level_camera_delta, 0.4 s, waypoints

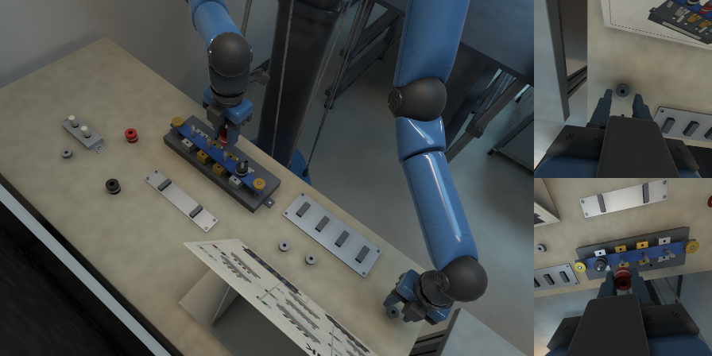R -12 627 506, 0 100 0, -78 0 63, 29. L 388 747 166, 0 100 0, -78 0 62, 39. Base. Camera 1588, 11 84 53, 99 -13 0

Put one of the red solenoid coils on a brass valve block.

R499525498500500500490 L500500500500500500500 B500500500
